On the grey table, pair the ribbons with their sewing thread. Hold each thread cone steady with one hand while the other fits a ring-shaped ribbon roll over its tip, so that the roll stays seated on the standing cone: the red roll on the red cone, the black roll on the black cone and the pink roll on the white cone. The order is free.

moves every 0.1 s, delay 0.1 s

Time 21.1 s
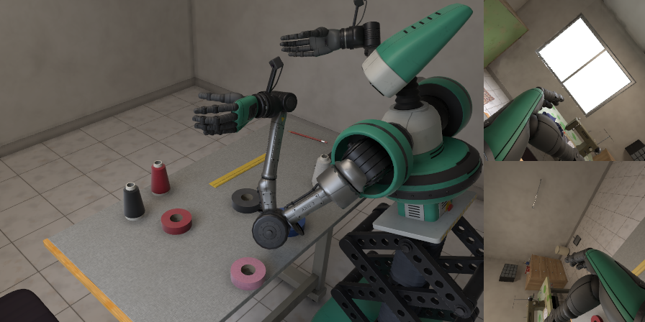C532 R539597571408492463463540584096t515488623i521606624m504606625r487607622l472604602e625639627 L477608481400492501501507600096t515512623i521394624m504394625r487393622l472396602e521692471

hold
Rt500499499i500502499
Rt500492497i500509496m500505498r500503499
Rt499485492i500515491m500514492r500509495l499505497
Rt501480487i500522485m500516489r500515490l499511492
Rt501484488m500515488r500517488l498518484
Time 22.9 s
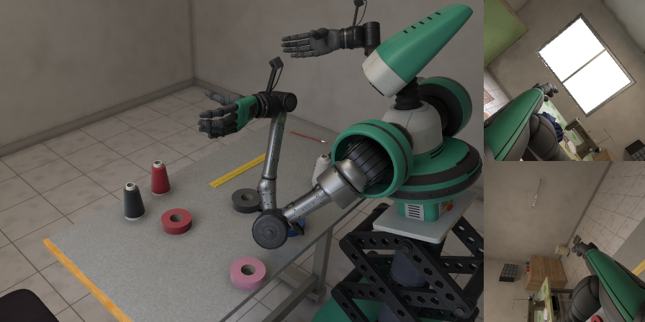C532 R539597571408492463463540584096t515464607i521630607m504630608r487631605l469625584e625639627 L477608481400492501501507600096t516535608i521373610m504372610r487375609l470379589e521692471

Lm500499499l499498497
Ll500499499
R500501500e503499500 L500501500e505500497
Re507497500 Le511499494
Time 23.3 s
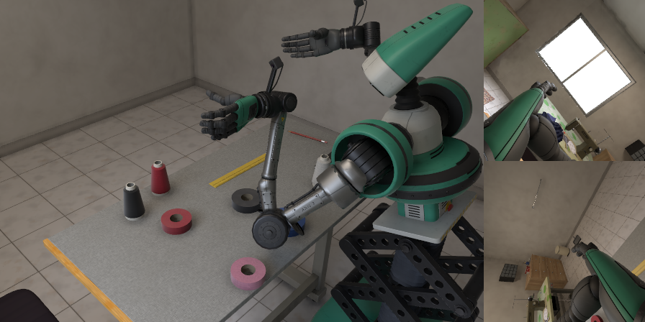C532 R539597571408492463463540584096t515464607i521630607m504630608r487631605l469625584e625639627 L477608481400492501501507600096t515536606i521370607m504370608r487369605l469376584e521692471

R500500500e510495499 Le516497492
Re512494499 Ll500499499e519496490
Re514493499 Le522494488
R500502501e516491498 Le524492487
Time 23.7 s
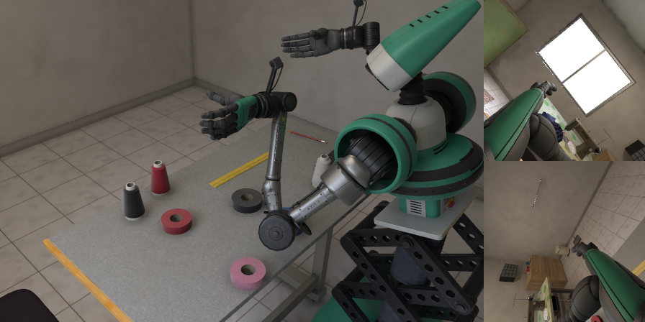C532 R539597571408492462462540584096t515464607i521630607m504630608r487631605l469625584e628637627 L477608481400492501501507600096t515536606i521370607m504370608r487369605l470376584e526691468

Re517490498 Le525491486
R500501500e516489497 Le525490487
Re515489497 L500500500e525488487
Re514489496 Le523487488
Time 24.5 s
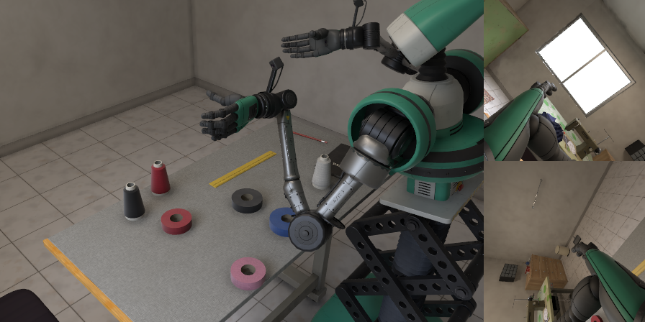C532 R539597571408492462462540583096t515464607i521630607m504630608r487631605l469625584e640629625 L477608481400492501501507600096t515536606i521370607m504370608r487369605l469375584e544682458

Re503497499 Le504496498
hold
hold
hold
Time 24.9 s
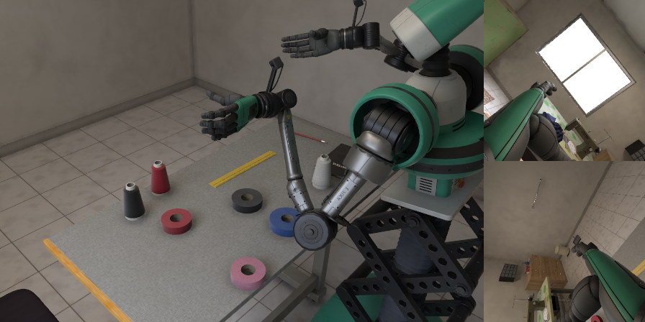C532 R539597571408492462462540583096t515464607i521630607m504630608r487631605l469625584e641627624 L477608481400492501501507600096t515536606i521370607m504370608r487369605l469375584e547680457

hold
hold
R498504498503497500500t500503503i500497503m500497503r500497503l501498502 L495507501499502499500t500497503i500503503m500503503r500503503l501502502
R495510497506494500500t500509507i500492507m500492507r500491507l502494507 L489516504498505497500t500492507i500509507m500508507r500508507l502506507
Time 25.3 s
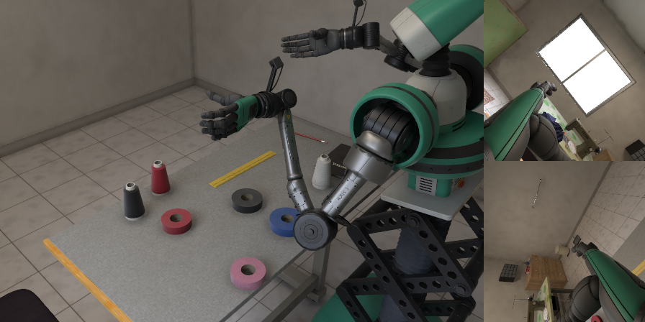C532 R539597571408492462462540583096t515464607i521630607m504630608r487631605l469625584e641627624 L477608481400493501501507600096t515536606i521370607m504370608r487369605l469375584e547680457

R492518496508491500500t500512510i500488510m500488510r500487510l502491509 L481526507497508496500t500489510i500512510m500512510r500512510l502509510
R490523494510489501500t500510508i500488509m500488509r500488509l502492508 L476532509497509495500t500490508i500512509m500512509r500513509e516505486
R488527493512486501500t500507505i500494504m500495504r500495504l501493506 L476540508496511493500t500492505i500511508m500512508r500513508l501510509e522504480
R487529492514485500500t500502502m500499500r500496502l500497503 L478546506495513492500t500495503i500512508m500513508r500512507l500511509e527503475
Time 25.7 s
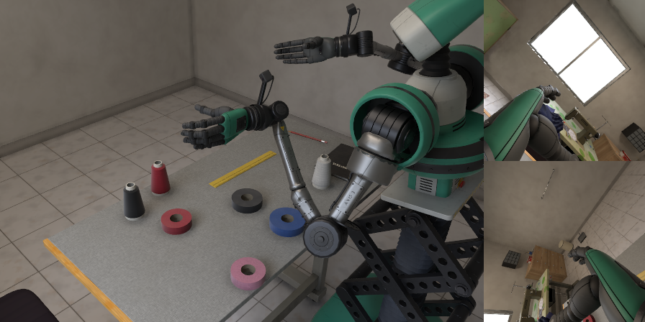C532 R536605568414497449451530582096t515476617i521617618m504618619r487618615l472615593e645631625 L469620484401499512512511599096t515525616i521383617m504383619r487383615l472384594e552682453

R487529492514485500500t500500499i500496502m500498500r500498501l500498502 L480549506494515492500t500496502i500512506m500512505r500511505l500511508e528501474
R488530491514485500500t500494495i500498501m500497501 L478550507494515491500t500496502i500513505m500513503r500511503l500510506e522499477
R487530492514484500500t500499499m500498502 L476549508495514491500t500494503i500511502m500505500r500510501l500505503e514496480
R486529492514484500500t500504502m500501500 L474548508495513492500t500492504m500505500r500506500e508494483
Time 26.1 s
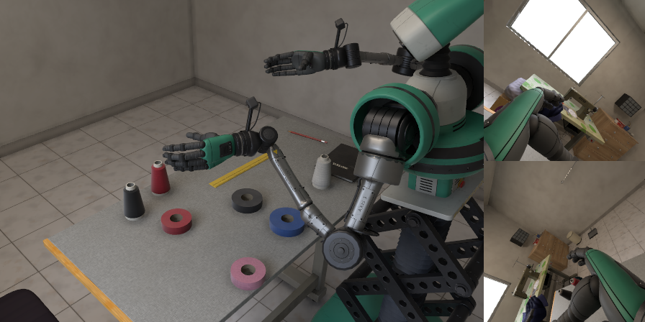C532 R531618564427508432434514574096t515474615i521614619m504615619r487615616l472613596e648633625 L460640488406512532533516593096t515519620i521398625m504398625r487397621l472398603e562683443

R486529492514485500500t500513505i500495502m500499500 L474548509495514492500t500490504m500503500r500503500l500503502e503493484
R486529490514485500500t500501500i500500501m500499500 L473547509495514492500t500489503l501500500e499491486
R486529489514484500500t501500500i500502499m500501500 L473547509495514492500t501497501i500502501l501503501e494490488
R486529490514484501500t500506502i500498500m500498501 L473547509494514492500t500487503i500507501m500505500l500502501e490489489
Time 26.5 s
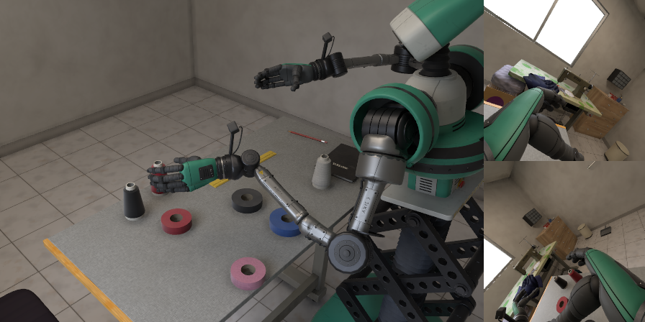C532 R526630560443522421419501559096t515481618i521613620m504615620r487615617l472612596e647631625 L449660492415524547552517584089t515507624i521403625m504402625r487402622l472400604e564680437

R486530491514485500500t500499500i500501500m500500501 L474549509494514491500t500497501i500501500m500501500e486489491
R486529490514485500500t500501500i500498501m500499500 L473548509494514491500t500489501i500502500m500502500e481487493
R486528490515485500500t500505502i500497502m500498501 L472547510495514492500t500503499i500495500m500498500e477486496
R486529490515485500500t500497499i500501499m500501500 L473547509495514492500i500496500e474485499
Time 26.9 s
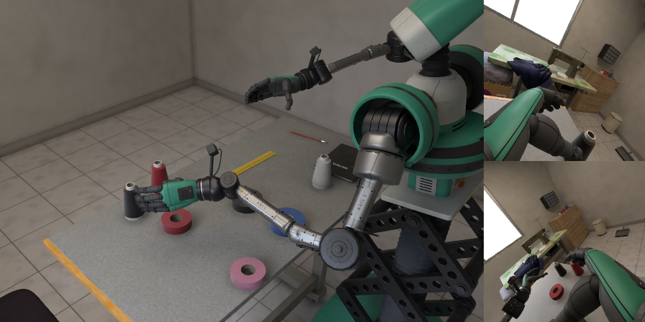C532 R521643556461537416408491538096t515482619i521612620m504614620r487615617l472612596e638619624 L439680497429537560569516571078t515499626i521407626m504404625r487402622l472402606e558676434

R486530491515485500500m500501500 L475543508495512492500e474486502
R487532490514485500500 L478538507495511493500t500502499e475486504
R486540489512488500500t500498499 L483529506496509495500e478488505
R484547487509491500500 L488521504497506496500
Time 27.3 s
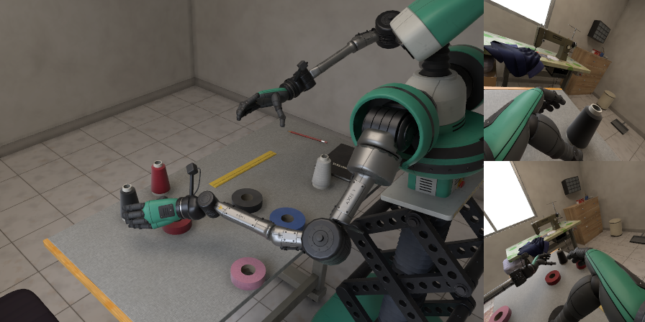C532 R516657552479554418402485516096t515479618i521614619m504615620r487615617l472612596e624602615 L430697500444547568581513557086t515503625i521403626m504403625r487402622l472402606e549671435

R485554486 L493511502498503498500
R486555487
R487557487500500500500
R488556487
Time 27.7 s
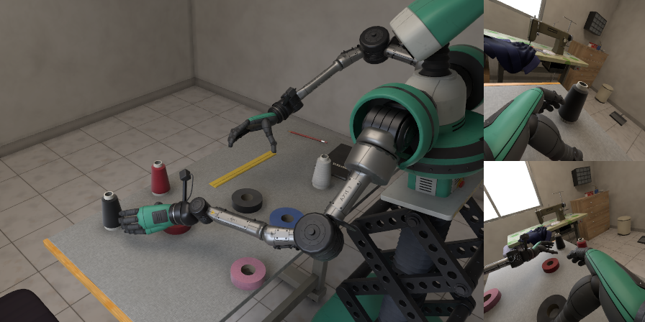C532 R510679547484558420402485509096t515480618i521614619m504615620r487615617l472612596e612613608 L427702501448550569583512554086t515504624i521403626m504403625r487402622l472402606e544669437

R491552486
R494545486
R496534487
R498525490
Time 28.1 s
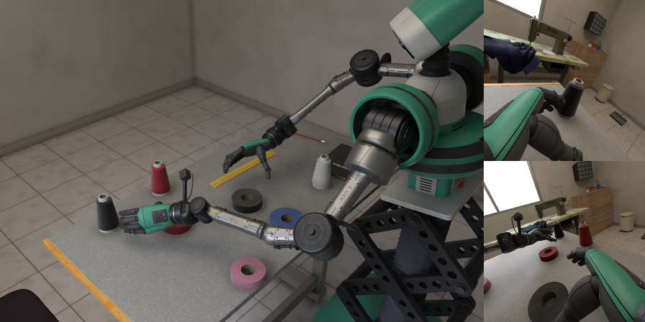C532 R507699541485558420401485508096t515480618i521614619m504615620r487615617l472612596e606631601 L427702501448550569583512554086t515504624i521403626m504403625r487402622l472402606e544669436

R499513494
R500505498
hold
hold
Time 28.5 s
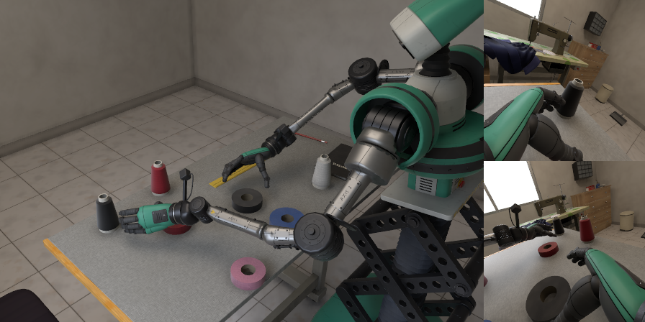C532 R506704539484558420402484508096t515480618i521614619m504615620r487615617l472612596e605637598 L427702501448550569583512554086t515504624i521403626m504403625r487402622l472402606e544668437

hold
R503492499t500501500m500499500l500499501 L498493493500498500500
R505486497t500505502i500498501m500498501 L495486484500494500500
R504487498t500501500i500501500m500499500 L492476474500490500500
Rt500504501i500498500m500499500 L489475469500488500500
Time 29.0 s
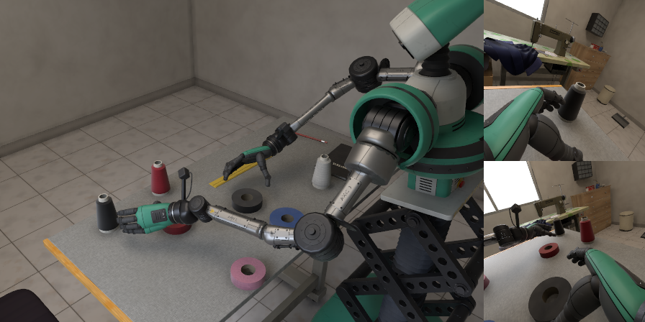C532 R507701538484558420402485509096t515481619i521614619m504614621r487615617l472612597e606635600 L426699498446550567581512557086t515504624i521403626m504403625r487402622l472402606e544668435

Rt500497499i500501500m500501500 L481483475500488501500e493496503
L477498486500488501500
Ri500501500 L479509499501490500500
L486514507500492500500
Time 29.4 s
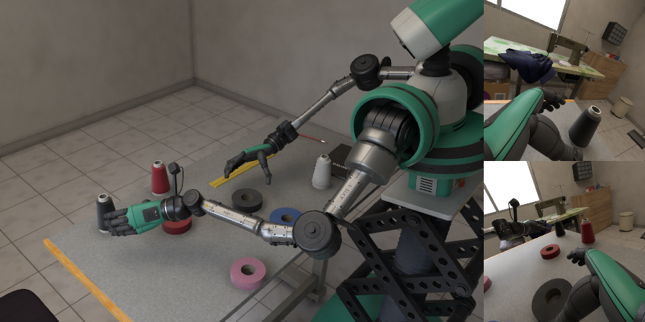C532 R508700538484558420402484509096t515481619i521614619m504614621r487615617l472611597e606634601 L419693488435549558571512569086t515504624i521403626m504403625r487402622l472402606e542666436

L493509508
L498503503
hold
hold
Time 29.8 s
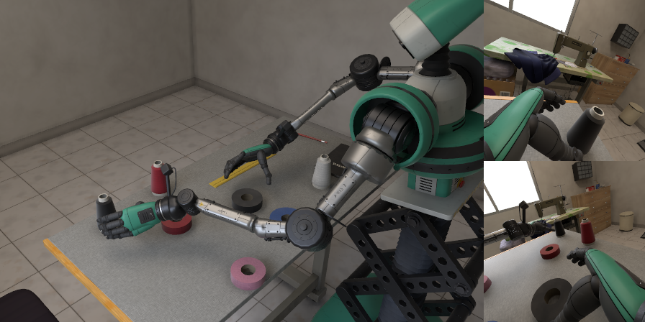C532 R507700538484558420402485509096t515480618i521614619m504615621r487615617l472611597e606634601 L415696490431549553566512574086t515504624i521403626m504403625r487402622l472402606e540670444

hold
R500504494 L494505505
R499509488 L489511510
R499514484 L484515515
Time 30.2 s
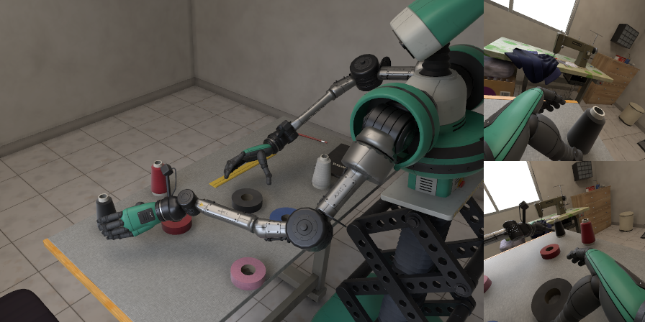C532 R508700538484558420402484509096t515480618i521614619m504615621r487615617l472611597e606635600 L414697490431549553566512574086t515504624i521403626m504403625r487402622l472402606e540670445

R498515484 L482515517
R499516485 L481513517
R499516487t500502502i500498502m500497502r500498502l500498501 L482510516t500498500i500501500m500502500r500503500l500501501
R500515491t500503501i500499500m500499500r500497502e501518492 L485507514t500497501i500499500m500501500l500502501
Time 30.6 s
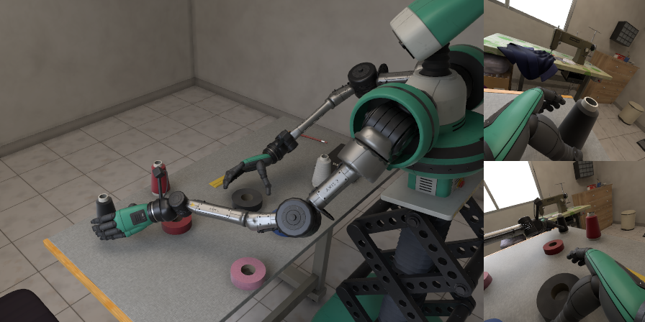C532 R507706531484558420402485508096t515480618i521614619m504615621r487615617l472611597e604641596 L407703497431549553566512574086t515504624i521403626m504403625r487402622l472402606e535671458

R500511493t500510503i500495502m500496501 L489504512t500491501i500503500m500502500r500502500
R500506497t500501500i500498500m500499500 L494502507t500499500i500501500m500500499
Ri500500501 L497500502500499500500t500495500i500502500m500502500
R500500500i500501500 Lt500504499m500501500
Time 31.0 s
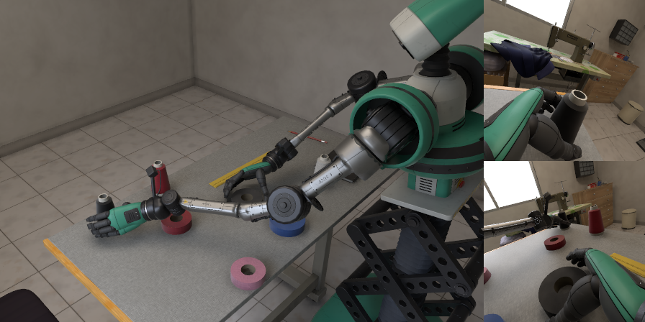C532 R507711528484558420402485508096t515486621i521610621m504611622r488612618l472609598e604646593 L402706502431549553566512574078t515498625i521405626m504405625r488405622l472404607e531669468

Rt500500501m500499502r500497502l500497503 Lt500498500m500502500r500505500l500504501
Rt500506503i500494503m500493503r500492503l500492506 Lt500491500i500505500m500504500r500506500l500504502
Rt500511504i500489504m500488503r500488503l500490506 Lt500496500i500503500m500505501r500504500
Rt500511504i500488504m500488502r500489501l500491505 Lt500493499i500507499m500509500r500507500l500506501
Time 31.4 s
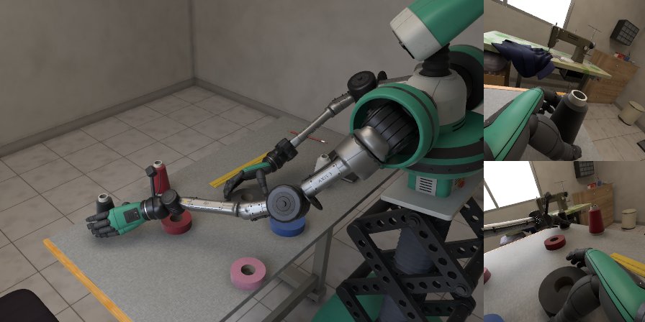C532 R507711528484558420402484509096t515484621i521611622m504610624r488609620l472607601e604646593 L402706502431549553566512574075t515496625i521406626m504407625r488409621l472407608e530669468

Ri500490502m500493501r500494500 Lt500491499i500510499m500512500r500511500l500512501
Rt500494498i500498501m500499500r500495500l500497502 Lt500490500i500510500m500512500r500512500l500513501
Rt500501499i500496501m500497500r500496500 Lt500501500i500511500m500505500r500505500l500505500
Rt500510501i500493501m500495500r500497500l500498501 Li500505500m500499500r500499500l500503500
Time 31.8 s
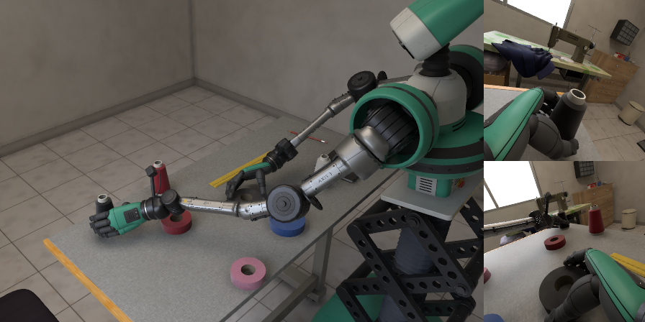C532 R507711528484558420402484509095t515490623i521598626m504602625r488599621l472598606e604646593 L402706502431549553566512574054t515487624i521417625m504419625r488419622l472419609e530669468

Rt500519503i500489501m500493500r500500501l500501500 Li500505500r500499500
Rt500516503r500496501l500499501 Lt500492500i500502500m500503500r500501500
Rt500518504i500490499m500486500l500495502 Lt501484499i500505499m500506499l500502500
Rt499514503i500493499r500496500l501492503 Lt501478497i500508499m500507499r500503500
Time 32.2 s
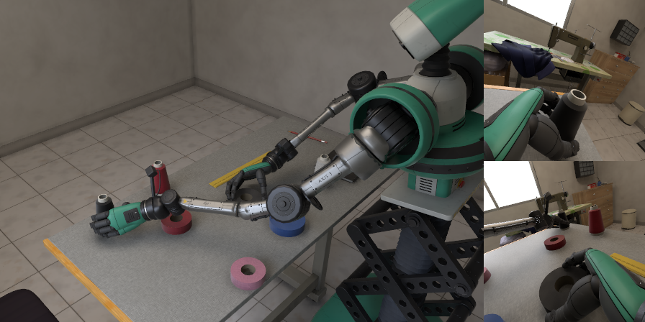C532 R507711528484558420402484509088t516493624i521591627m504601625r487598622l472597606e604646593 L402706501431549553566512574053t515489624i521423625m504419625r488419622l472422609e530669468

Rt499514503i500494499 Li500509499
Ri500497500m501489500l500498501 Lt501480496i500511498m500509498r500503500l500503500
Rt499511503i499503500m501490500r501498500l499501500 Lt500480497i500512498l500503500
Rt498508502i499504500m501491500
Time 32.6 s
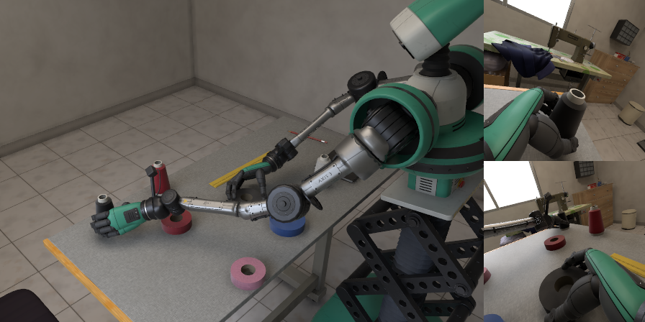C532 R507711528484558420402484508086t516492624i522586626m503600625r487597622l473590609e604646593 L402706502431549553566512574048t516485624i521423625m504420625r487420622l472424609e530669468

Rt498507502i499504500r501497501 Lr500503499
Rt498512503i499501500m501487501r501495501
R500496500t498518503i500496500m501485500l498501500 L501497500
R500490500t499523504i500493500 L501493500t500481497i499510499m500508499
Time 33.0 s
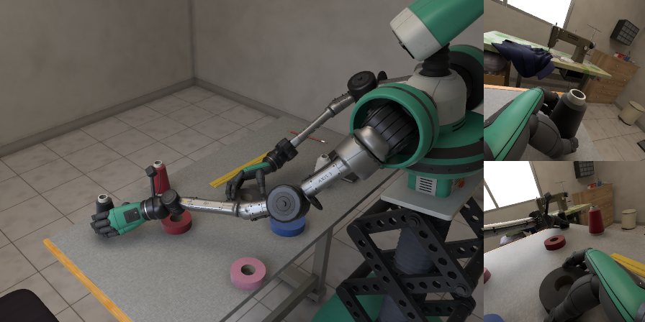C532 R507711528484558420402484509092t515489623i521590626m503601625r487598622l473591609e604646593 L402706502431549553566512574048t516486624i521424625m504421625r487421621l472426609e530669468

R500481500500502500500t498522504i500492500r501496500l500498501 L500488500
R501473500500504500500t498517503i500496500m501486500r501495501 L500483500500501500500e499496487
R501465500500506500500t497513502i499500500m501487500r501495501 L505479501500502500500t500482497i500509498
R501458501500507500500t497511502i499503500r501496501 L511478503500502500500t500483497
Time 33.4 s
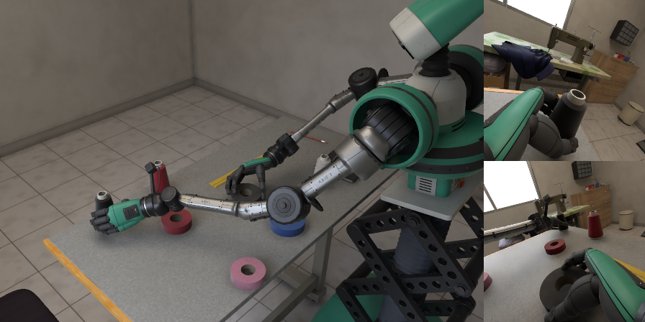C532 R507705528482559421402484511085t516493625i521584626m503602625r487599621l472590609e606644597 L402702502431549553566512574048t515486624i521424626m504421626r487421621l472426609e530669466

R500452504500509500500t497509502i499504500m502488500 L520481506500503500500t500484498i500508499m501507499
R498447508499510500500t498507502i500504500r501498500 L528485509500504500500
R493452517499510500500r501497500l500501500e512498512 L535490512500505499500t500483498
R486462529500511501500t499513503i500499500m501486500e507493509 L540492513500505500500r501502500
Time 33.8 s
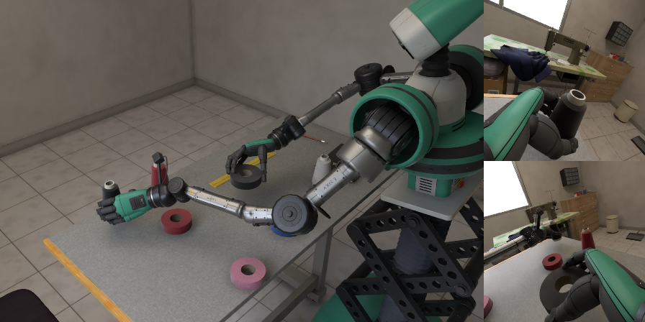C532 R506686530472559424404485523089t514490624i521587626m504601625r488599622l472590609e612642604 L409695504433550556569512572048t515486624i521425625m504421626r487421621l472426609e534670456

R481475537500510500500t500516503i499497500r501496501l500499500e503490507 L545494514500505500500
R480484539500509501500e500489505 L549497516500506500500e523505473
R483490534500508500500t500516503i499497500m500486500 L551497517500506499500e523504475
R488489525500506500500t499513503m500488500l500502500 L553497518500506500500e524503478
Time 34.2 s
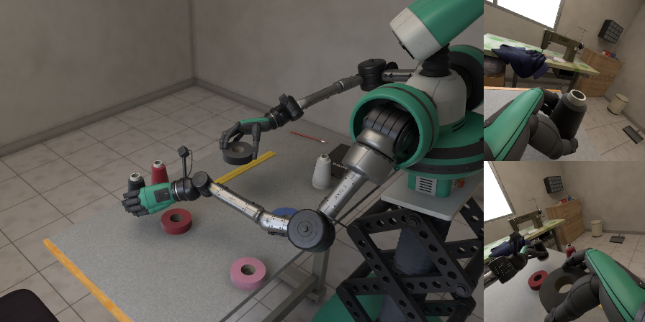C532 R499675544462558428408484536087t515492624i521587626m504601625r488598622l473588609e614638607 L427692510438550560574512567048t515486624i521425626m504421626r488420621l472426609e543673445

R493491515500504500500t498511502i499499500r500497500 L553499517500506500500t501484498i500507499r500502500e524505481
Rt498510502i499500500m501489500r500498500 L552499517501507500500e524504483
R500500502500501500500i500501500l500499500 L549501516501506499500e522504486
R500499500t498510502r501497500 L547501515500506500500t501485498e521503489
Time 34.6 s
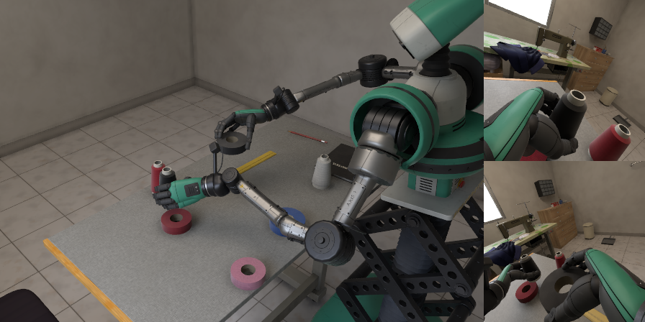C532 R495672551457559431411484542087t515492624i521586626m504600625r488598622l472590609e614636608 L449692517443551565579512560048t515486624i521425626m504421626r488420622l472426609e553675437

Rt498509502 L544502514500505500500e520504491
Rt498508502 L540502513500505500500e519503493
Rt499508502 L537504512500504499500t501484498e517503495
Rt499512503m501488500 L534505511500504500500e516503496
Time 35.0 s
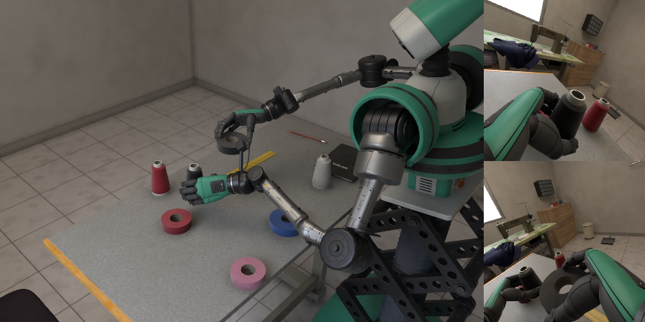C532 R495672551457558431411484542088t515490624i521587626m504600625r488598622l472589609e614636608 L467693523448551569583511555048t515486624i521425626m504421626r488420622l472426609e561676433

Rt500520504i500496500m501487500r500496501 L530508510500504500500
Rt500521504 L525510509500504500500
Rt499519504m501486500 L519513507
Rt499515503i499500500m501487500 L512516504500502500500
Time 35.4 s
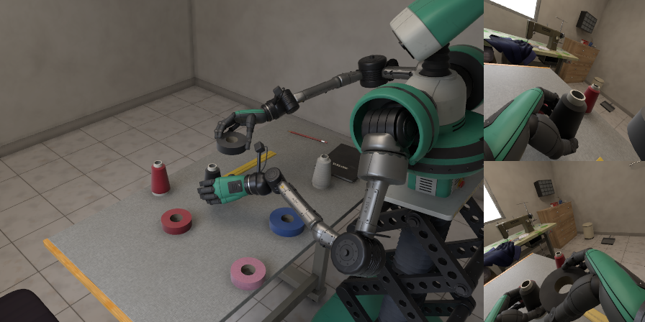C532 R495672551457558431411484542086t515492624i521585626m504601625r488598622l472589609e614636608 L479696527452551571586511550048t515486624i521425626m504421626r488420622l472426609e567678432

Rt498512502i499501500m501488500r501496500 L506517501
Rt499511502i499502500 L503515500500501500500e504501500
Ri500503500 L501513500
Rt499508502m501489500 L500510500
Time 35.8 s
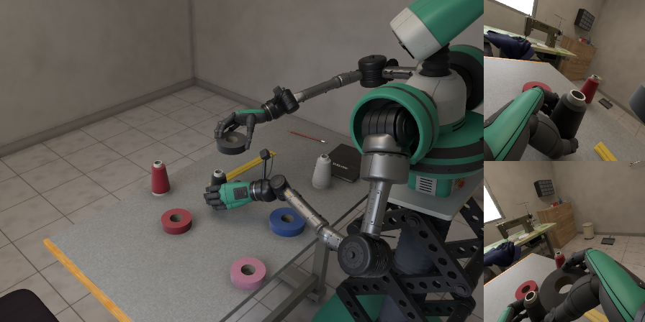C532 R495671551457558431411484542086t515492624i521585626m504601625r488598622l472589609e614636608 L483703528453551572587511549048t515486624i521425626m504421626r488420622l472426609e571679432

Rt499507502 L500506500
Rm500490500
Rt499512503i499500500m500489500
Rt499518504i499497500m500488500
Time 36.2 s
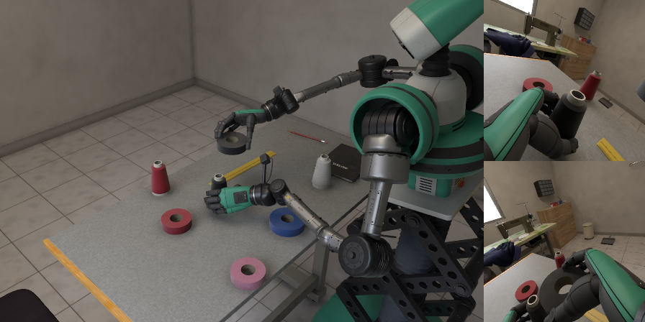C532 R495672551457558431411484542090t515489623i521587626m504600625r488597622l472589609e614636608 L483706528453551572587511548048t515486624i521425626m504421626r488420622l472426609e571680433

Rt499520504i500494500m501487500
Rt499518504
Rt499516503i500498500m501487500r500496501
R498501496t499513503i500502500m501488500
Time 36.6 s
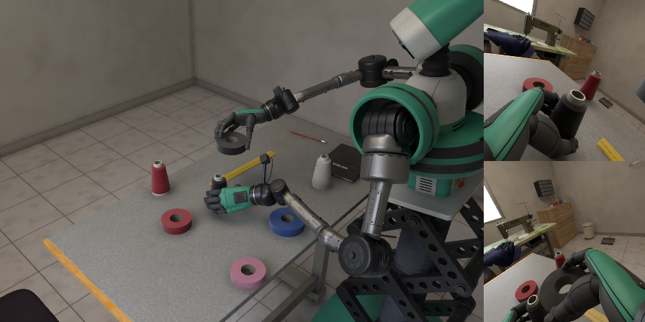C532 R495672551457558431411484542086t516491624i521583626m504601625r488598621l472589609e614636608 L483706528453551572587511548048t515486624i521425626m504421626r488420622l472426609e571680433

R493505489498501500500t498510502i500503500
R486509481497501499500t498508502i500504500m501489500r501497500
R481513475496501499500 Lt502484498
R480512474497501499500i499500500m501489500
